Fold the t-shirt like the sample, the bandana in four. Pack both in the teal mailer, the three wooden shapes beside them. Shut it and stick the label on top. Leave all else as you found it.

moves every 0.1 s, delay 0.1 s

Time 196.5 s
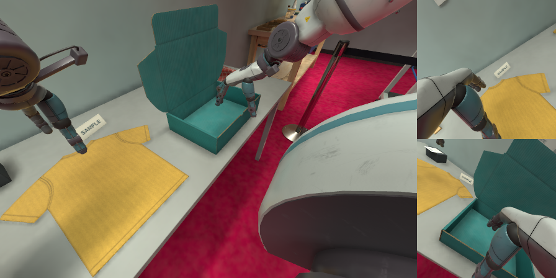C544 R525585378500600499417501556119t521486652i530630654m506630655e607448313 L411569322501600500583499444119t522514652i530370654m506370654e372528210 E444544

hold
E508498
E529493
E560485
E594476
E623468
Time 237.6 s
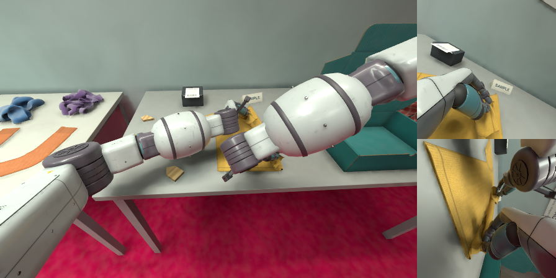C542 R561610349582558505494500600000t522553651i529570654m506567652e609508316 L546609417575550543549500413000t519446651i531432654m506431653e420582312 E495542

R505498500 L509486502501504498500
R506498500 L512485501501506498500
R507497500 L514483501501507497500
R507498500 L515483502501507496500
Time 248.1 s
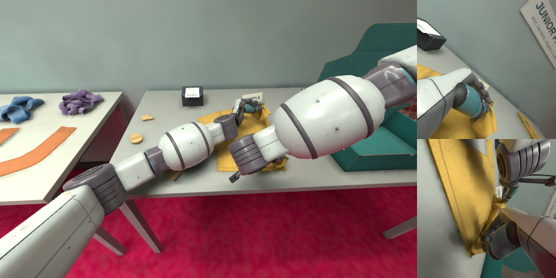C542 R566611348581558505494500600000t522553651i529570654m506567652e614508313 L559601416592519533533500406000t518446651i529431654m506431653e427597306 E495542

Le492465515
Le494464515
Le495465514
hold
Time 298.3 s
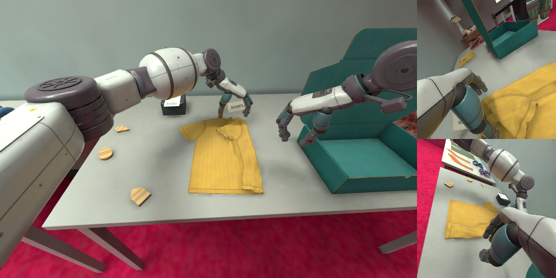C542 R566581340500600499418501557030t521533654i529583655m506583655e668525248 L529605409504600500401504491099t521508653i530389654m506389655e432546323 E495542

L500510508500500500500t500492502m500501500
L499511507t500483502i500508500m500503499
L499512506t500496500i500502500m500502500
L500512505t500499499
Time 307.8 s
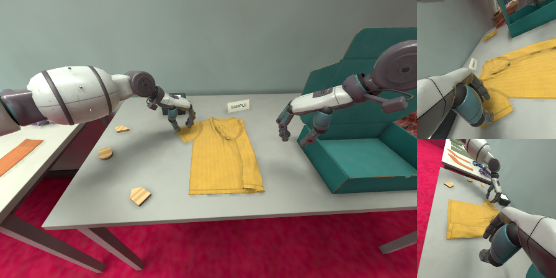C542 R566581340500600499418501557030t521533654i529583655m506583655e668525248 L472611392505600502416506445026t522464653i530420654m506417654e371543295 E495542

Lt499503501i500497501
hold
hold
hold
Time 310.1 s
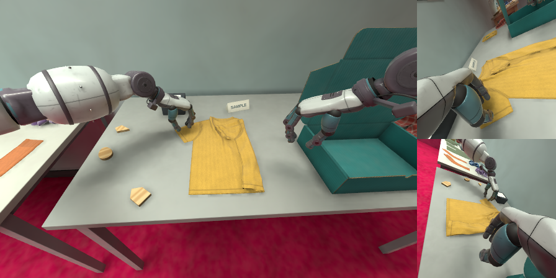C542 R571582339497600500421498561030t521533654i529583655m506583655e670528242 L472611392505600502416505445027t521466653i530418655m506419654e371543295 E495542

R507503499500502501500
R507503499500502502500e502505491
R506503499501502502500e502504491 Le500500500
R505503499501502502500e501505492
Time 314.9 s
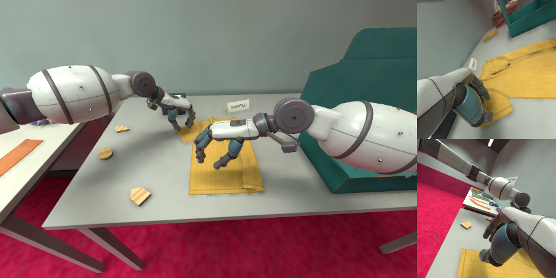C542 R498594328460591490410463523030t521533654i529583655m506583655e647562285 L473610392505600502416505445027t521466653i530418655m506419654e371542296 E495542

R485501492502494497500e490482518
R486502493502495497500e490482517
R488502494502495497500e490482516
R489503494502495496500e490481516
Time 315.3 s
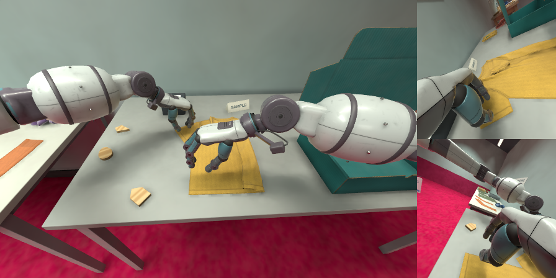C542 R492595325465593490407467515030t521533654i529583655m506583655e643555292 L473611392505600502416505445027t521466653i530418655m506419654e371543296 E495542

R491503494502496496500e490480514
R492503494502496496500e490481513
R493503495502496496500e491480512
R495504496502496496500e491481511
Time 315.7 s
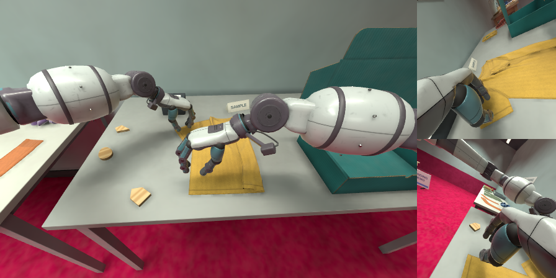C542 R489596322471595491404472508030t521533654i529583655m506583655e639547298 L473611392505600502416505445027t521466653i530418655m506419654e371543296 E495542

R496503496502497496500e491480510
R497504496502497496500e492480509
R498504497502497496500e492480508
R499503498502497495500e491482508
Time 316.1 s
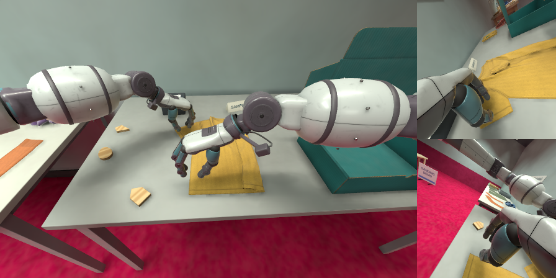C542 R488598321477597493403477503030t521533654i529583655m506583655e635539302 L473610392505600502416505445027t521466653i530418655m506419654e371542295 E495542

R500503499502498495500e492482507
R500504499502498496500e493483506
R501504499502498497500e495482504
R501503499502498496500e493482505
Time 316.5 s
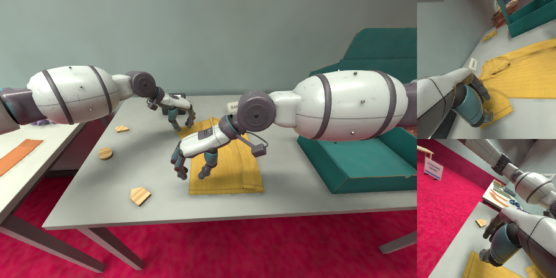C542 R488599320483598495401483499030t521533654i529583655m506583655e632532304 L473610392505600502416505445027t521466653i530418655m506419654e371542295 E495542

R502502500501499496500e493483504
R502502500501499497500e494486503
R503502501502499497500e495485502
R503504500502499497500
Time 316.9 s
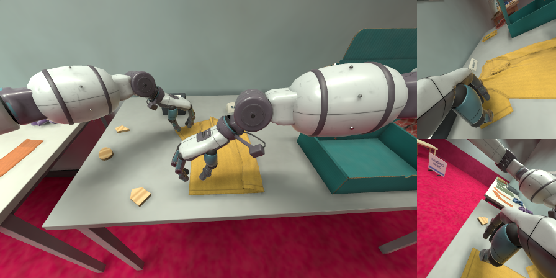C542 R489601320488599496401488497030t521533654i529583655m506583655e630526305 L473610392505600502416505445027t521466653i530418655m506419654e371543296 E495542

R502501501501499497500e496487502 Le500497500
R503503500501499497500e495488502
R502501502e496489501
R502501501501500498500e496491501
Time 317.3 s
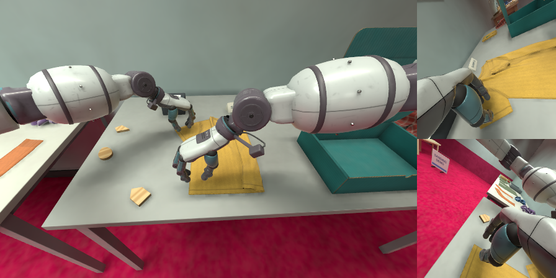C542 R490602321492600499400492495030t521533654i529583655m506583655e629521306 L473611392505600502416505445027t521466653i530418655m506419654e371542295 E495542

R502501501e496493501
R502501500501500498500e497495501
Re499496500 Le501502501
R501501500
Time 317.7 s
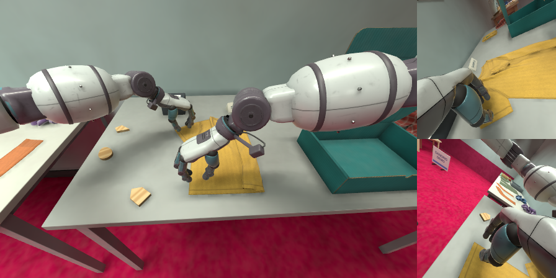C542 R491603321494600500400494495030t521533654i529583655m506583655e628519306 L472611392505600502416505445027t521466653i530418655m506419654e371543296 E495542

hold
R500499501500499500500
hold
hold
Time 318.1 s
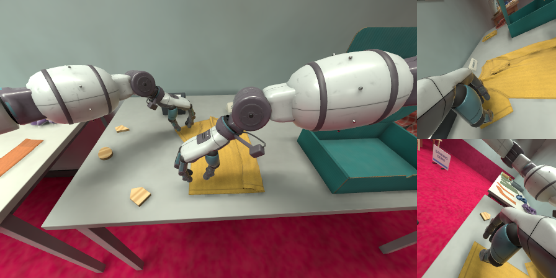C542 R491602321495600500400495494030t521533654i529583655m506583655e628519306 L472610392505600502416505445027t521466653i530418655m506419654e371542295 E495542

Rt501501500i500498500m500498500
R500504500 L500502500
R500509500e497500502 L500504500
R499515501t500501500 L500507500
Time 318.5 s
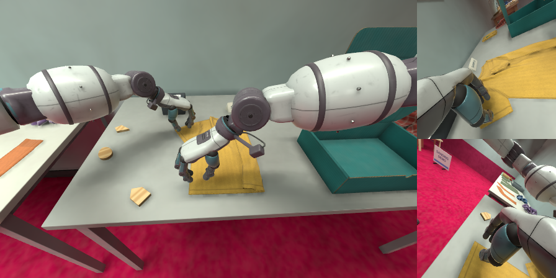C542 R491604321495600499400495494028t522534653i529582655m506582655e627519306 L472611392505600502416505445027t521466653i530418655m506419654e371543295 E495542

R498517501 L499508499
R499520501 L499509499
R499519501 L499507500
R499515501 L500506500
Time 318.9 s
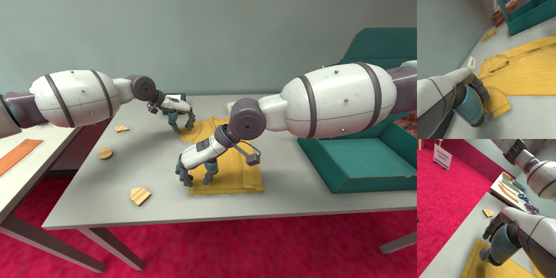C542 R491612322495600499400495494027t521534653i529581655m506582655e626523308 L472614391505600502416505445027t521466653i530418655m506419654e371545295 E495542

R499510500500501500500 L500504500
R500505500
R500502500
hold
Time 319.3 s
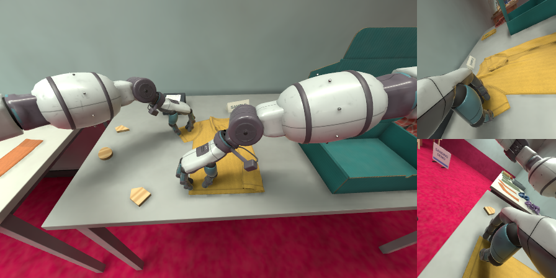C542 R490614322495600499400495495027t521534653i529581655m506582655e625524309 L472615391505600502416505445027t521466653i530418655m506419654e371545295 E495542

hold
L500501500
R500501500 L500502500
R500502500 L500503500
R500503500 L500503500
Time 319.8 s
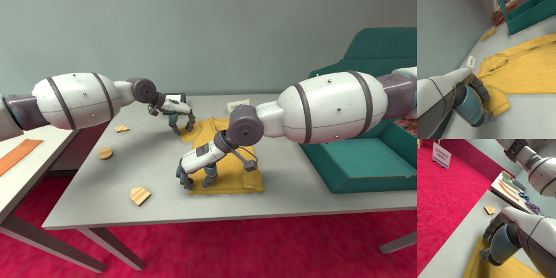C542 R490615322495600499400495495027t521534653i529581655m506582655e625524309 L472616391505600502416505445027t521466653i530418655m506419654e371546295 E495542

R500503500 L500504500
R500503500 L500504500
R500503500 L500504500
R500503500 L500503500
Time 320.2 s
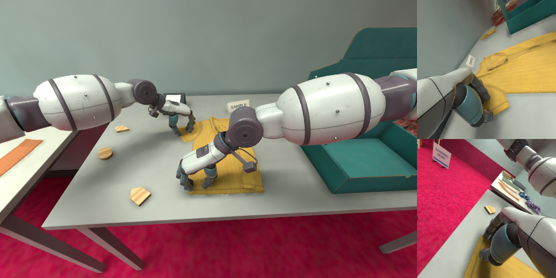C542 R490616322495600500400495495027t521534653i529581655m506582655e625525309 L472617392505600502416505445027t521466653i530418655m506419654e371546295 E495542

R500503500
R500503500 L500504500
R500504500
Lt501499500
hold
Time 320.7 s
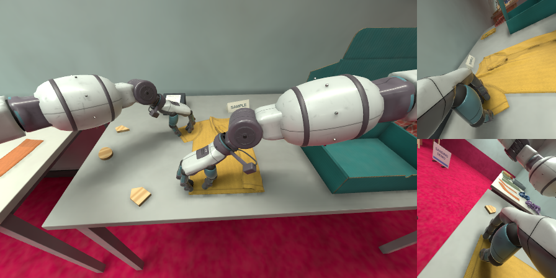C542 R490617322495600500400495495027t521534653i529581655m506582655e625526310 L472617392505600502416505445027t521465653i530418655m506419654e372546296 E495542

R499504501500500500500
hold
R500503500
hold
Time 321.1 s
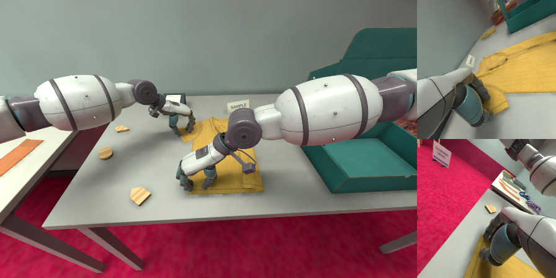C542 R490617322495600500400495495027t521534653i529581655m506582655e624525310 L472617392505600502416505445026t521465653i530418655m506419654e372546296 E495542

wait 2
Rt501502499i500497499m500499499 Lt501499500i500502500
Rt501506499i500495499m500498499 Lt501495499i500504499m500502499
Rt501509498i500493498m500497499 Lt501491498i500507498m500503499
Rt501511497i500493498m500496499 L500504500t501491498i500506498m500503499
Rt501515496i500491498m500495499 Lt501488497i500507498m500504499
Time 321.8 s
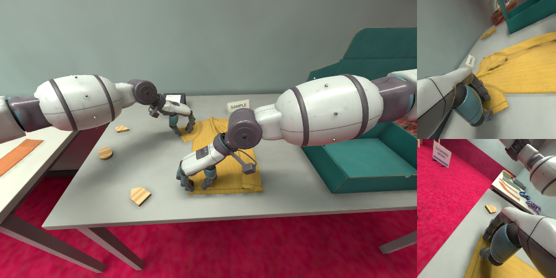C542 R490617322495600500400495495016t522540652i529576653m506579654e625525310 L472618392505600502416505445017t522459652i530424654m506421654e372547296 E495542

R500502501t501514496i500492498m500495499 L500503500t501487496i500508497m500505498
R500502501t501509498m500496499 Li500507498m500504499
R500502500t500503500 L500502500t501496499
Rt500498501i500500501m500499500 L500502500t500500501i500501500
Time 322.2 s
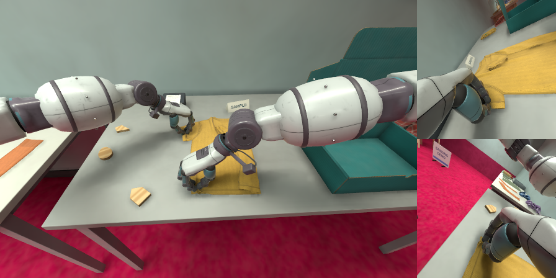C542 R490618322495600500400495495000t522553649i529569652m506574652e625526310 L472618391505600502416505445001t522449649i530430652m506425652e372547295 E495542

R500502500t500495502i500501501m500500501 Lt500502501i500500501m500500501
R500503500t500494502i500502501 L500503501t500504502i500499501
Rt500494502i500503501m500501501 Lt500506502i500499501m500499501
Rt500493502 L500504500t499506502i500498501
Ri500503501 Lt499507502i500497501m500499501
Rt500494502m500501501
Rt500493502i500503501m500502501 Lt500507503i500497501
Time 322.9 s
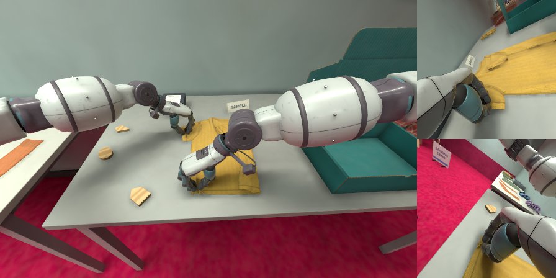C542 R490617322495600500400495495005t522548651i529572653m506574654e625526310 L472618392505600502416506445006t522452651i530427653m506425654e372547296 E495542

Ri500504501 Li500499501m500501501
Rt500499501i500499500m500499500 Lt500502501i500501500
Rt501505499i500495499m500497499 L499504500t501494498i500506498m500503499
R500503501t501510497i500492497m500496498 L499505500500500500500t501492497i500508497m500504498
Rt502516495i500488496m500494498 L499504501t502488496i500509497m500505498
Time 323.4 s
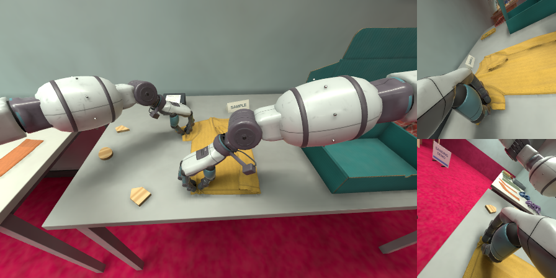C542 R490618322495600500400495495000t522551650i529569653m506572653e625526310 L472618392505600503416506445000t522449650i530430653m506428653e371547296 E495542

Rt502514495 Lt502487496i500509497m500505498
R500503500t502515494i500489496m500495499 Lt502484494i499512496m500505498
Rt502514494i500489495m500496498 L500504500t502483493i499513495m500504498
Ri500489496m500496499 Lt502483493i499514495m500503499
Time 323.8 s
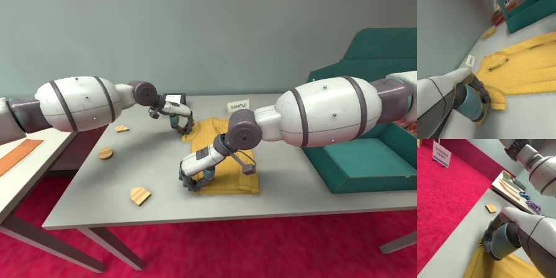C542 R490618322495600500400495495000t521556649i530567652m506567652e625526310 L472618392505600503416506445000t522447650i529430653m506432651e371547296 E495542

Rt503512495
R500503500t504514495i499488496 Lt503482493i500515495
Rt504515494m500497499 Li500515494m500503499
Rt504516494i499487495 Lt503481492m500504499
Rm500497499 L500504500i499516494
Rt504517493i499486494
Rm500497499 Lm501504499
Lt503480492
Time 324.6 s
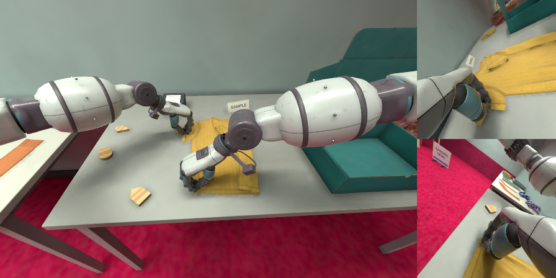C542 R490618322495600500400495495000t520556649i530566653m506564651e625526310 L472618392505600503416506445000t522447651i529431654m506434652e371547295 E495542

Li500516494
hold
L500504501i500517493m500504498
Lt503479491m500505498
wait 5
R501502501500500501500 L500499501499502502500
R501500501500500502500 L501493501498504504500
R502498501500500503500 L504487501497506505500
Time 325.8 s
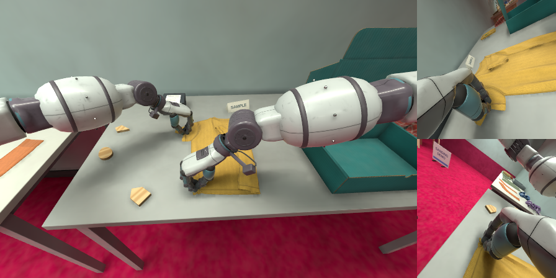C542 R490618322494600500400494495000t520556649i530567653m506564651e626527309 L472618392504600502415504447000t522447651i529431654m506434652e373546296 E495542

R502496500500501504500 L505483501496507506500
R503494500500501504500i499485494 L507482500496507506500
R503493500500500504500 L510481500497508506500
R504493500500500505500 L512482501497508507500e520483515
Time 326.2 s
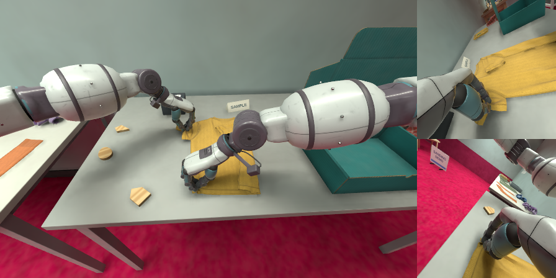C542 R491616322489599500401489496000t520557649i530567653m506564651e629529306 L474611391496600497411495455000t522447651i529431654m506434652e378542301 E495542

R505494500499501505500m501497499 L513483501497508507500e522482516
R506495500499501505500 L516482501497507507500
R506494500500501505500t504517493 L517483500497508508500
R506494499500500504500 L519485499497508508500
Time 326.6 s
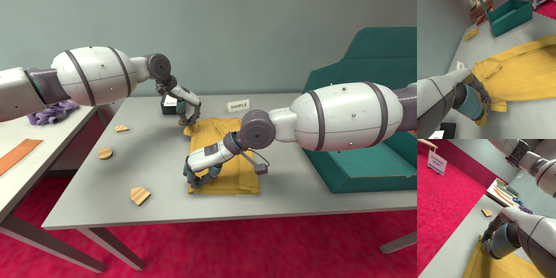C542 R493613322482598499402482497000t521556649i530567654m506564652e635531302 L480603391486599494407485466000t522447651i529431654m506434652e387535307 E495542

R505496499500500503500t501493504i500500501m499502503 L516489499498506506500
R503499500t501495504i500498501m499500503 L509494500499503503500
Rt501496503i500497501
Rt502507498i499493498m500497499
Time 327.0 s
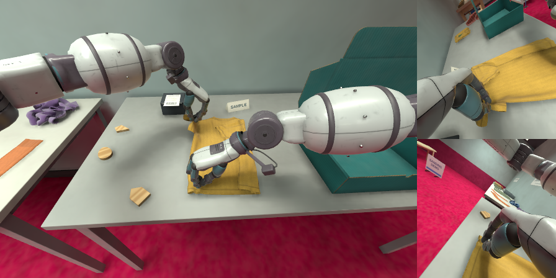C542 R494611321478598500402478497000t521552653i530567655m505565655e637533299 L484599391479597493406478474000t522447651i529431654m506434652e393533310 E495542

Rt501505499i499495499m501498499 L499500500
Rt501501500i500498499m501500500
Rt501501500i500497499
hold
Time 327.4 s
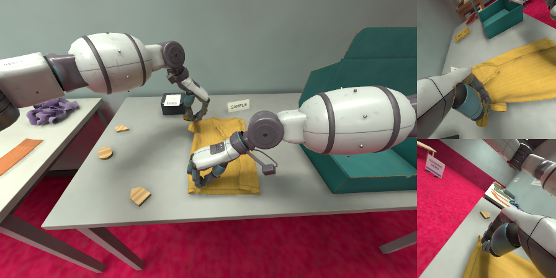C542 R494611321478598500402478497000t521552653i530566655m506564655e638533299 L484599391479597493406478474000t522447651i529431654m506434652e393533310 E495542

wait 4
Rt501501499i500498499
hold
hold
Rt501503499i500497499m500499499
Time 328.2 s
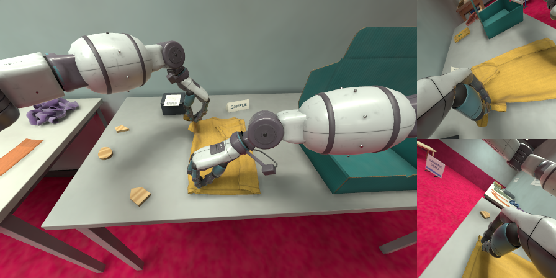C542 R494611322478598500402478497000t521551653i530566655m506564654e638533299 L484599391479597493406478474000t522447651i529431654m506434652e393533310 E495542

hold
Ri500498499m500500499
R499499500500500499500t501498500i500501500m499503500
R498498500500499497500t500496500i500503500m499504500
R497497501500499496500t500491500i500507500m500508500
R496498501500499495500t501496501i499503500m500504501 L500500500
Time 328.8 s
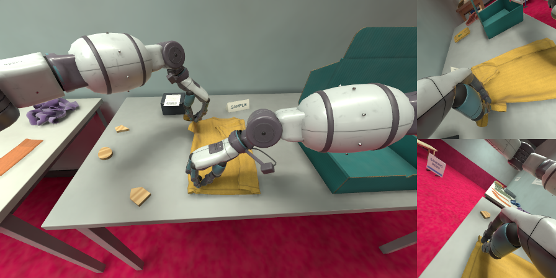C542 R494611322482598499402482496000t521548653i530569655m506568654e636531301 L484599391479597493406478474000t522447651i529431654m506434652e393533310 E495542

R496498501500499495500t501495501i499505500m500505501
R496499500500499495500i500502500
R497500500500499496500t500495500i500505500m500506500
R497500500500499496500t500492500i500508500m500508500
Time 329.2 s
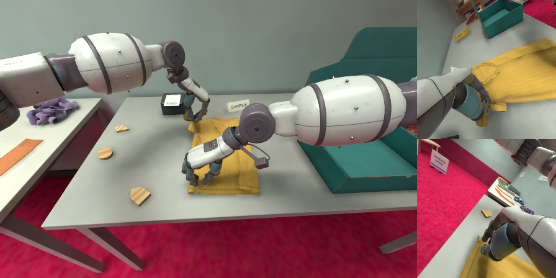C542 R493610322488599499401488495010t522543654i530573655m506573655e632528304 L484599391479597493406478474000t522447651i529431654m506434652e393533310 E495542

R497500501500500495500t500490500i500510500m500510500
R497501501500500495500t500489500i500511500m500511500
R497502501501500495500t500492500i500508500
R498503500501500496500
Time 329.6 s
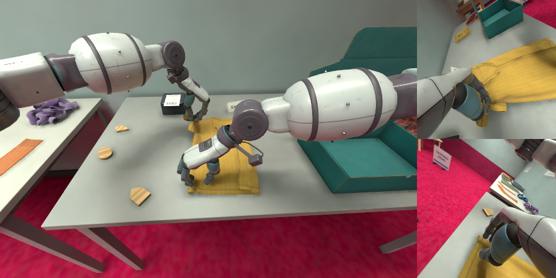C542 R492611322495600499400495494034t521531654i530585655m506586655e628525307 L484599391479597493406478474000t522447651i529431654m506434652e393533310 E495542

R498504500e492493505
R500505500500500499500e494496503
R500505500e497499502
R500505500e498503501
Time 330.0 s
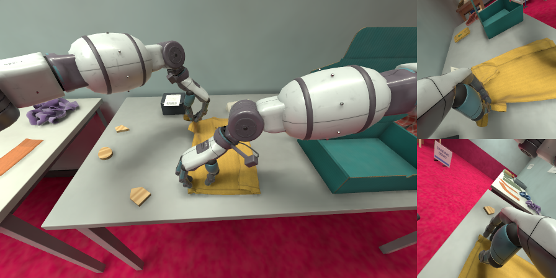C542 R492612322497600500400497494037t521529654i530587655m506587655e625523309 L484599391479597493406478474000t522447651i529431654m506434652e393533310 E495542

R500504500e498504501
R500502500
hold
R500500500
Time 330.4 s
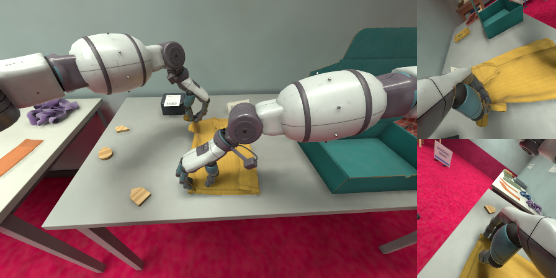C542 R491614322497600500400497494037t521529654i530587655m506587655e625524309 L484600391479597493406478474000t522447651i529431654m506434652e393533310 E495542

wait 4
R500501500
R500502500
R500503500
R500503500
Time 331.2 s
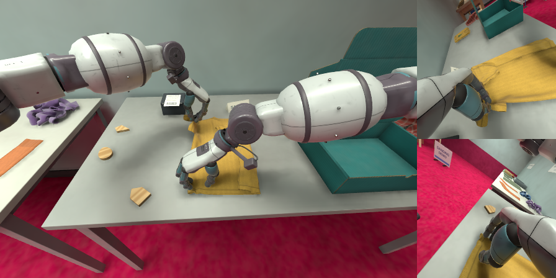C542 R491615322497600500400497494037t521529654i530587655m506587655e625525309 L484599391479597493406478474000t522447651i529431654m506434652e393533310 E495542

R500503500
R500503500
R500503500
R500503500
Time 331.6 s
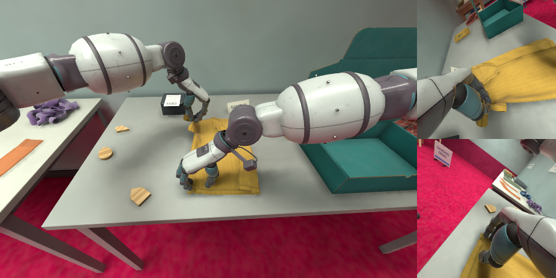C542 R491616322497600500400497494037t521529654i530587655m506587655e625525309 L484599391479597493406478474000t522447651i529431654m506434652e393533310 E495542

R500503500
R500503500
R500503500
R500504500t500499500
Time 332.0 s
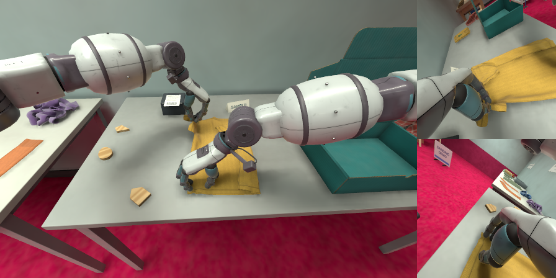C542 R491617322497600500400497494037t521529654i530587655m506587655e625526310 L484599391479597493406478474000t522447651i529431654m506434652e393533310 E495542

hold
R500503500
Rt500499500
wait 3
R500503500500500499500t500499500
R499503500500500497500
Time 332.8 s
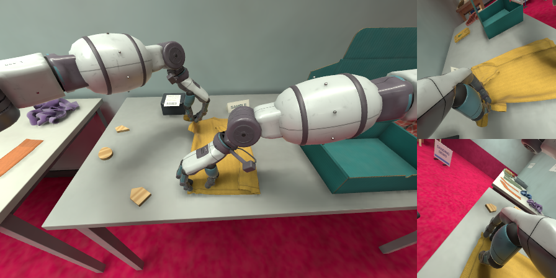C542 R491617322498600500400498494037t522529653i530587655m506587655e624526310 L484599391479597493406478474000t522447651i529431654m506434652e393533310 E495542

R499503500500500496500
hold
hold
R501504500
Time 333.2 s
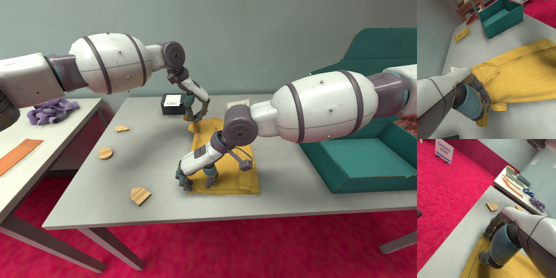C542 R491617322501600500400501494038t521528653i530587654m506587654e622524311 L484599391479597493406478474000t522447651i529431654m506434652e393533310 E495542

Rm500501500
R501503500
Rt500501500
hold
hold
Ri500501501m501501501
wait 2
R501504500m500501500
hold
Ri500498500m499500500
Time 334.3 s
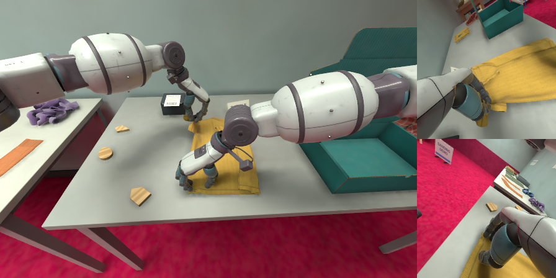C542 R491617322501600500400501494037t522529653i530586655m506587654e623525311 L484599391479597493406478474000t522447651i529431654m506434652e393533310 E495542

Rt500505499i500495499m500498499
R502504500500500498500t501512498i500491498m500495499
R503503500t502520495i500486496m500493498
R503503500t502524493i500484496m500492498
R503502500t501519494i500487496m500493498
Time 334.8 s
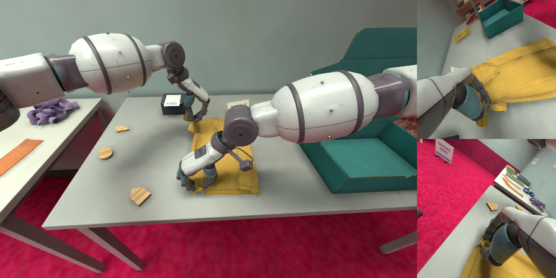C542 R492617322502600500400502494008t523547649i530573651m506580652e623524311 L484599391479597493406478474000t522447651i529431654m506434652e393533310 E495542

R502502500t501512496i500492498m500494499
R502502500t501508498i500493498m500495500
R502502500t501509497i500492498m500496500
R502503500t500509498i500491498m500497500
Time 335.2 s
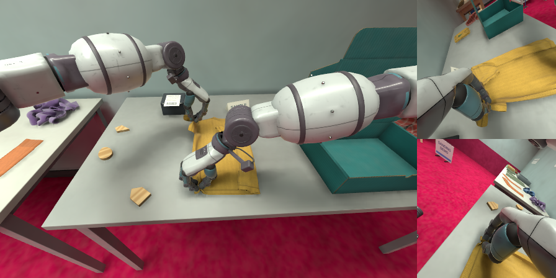C542 R493618322502600500400502494000t523552648i530571652m506573651e623525311 L484599391479597493406478474000t522447651i529431654m506434652e393533310 E495542

R502503500t501510497i499489497m500496500
R503503501t500509497i499490497
R503504501t501512496i499488496m500496500
R503504501t501511497i500488497
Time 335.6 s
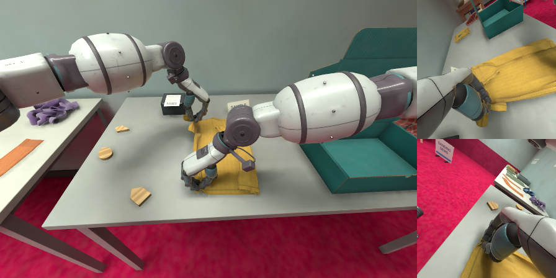C542 R493618323502600500400502494000t523553649i529570652m506570652e624525310 L484599391479597493406478474000t522447651i529431654m506434652e393533310 E495542

R503504500t501514495i500486496m500497499
R503504500t501515494i500485495m500497499
R503504500t501517493i500484494m500496499
R503504500
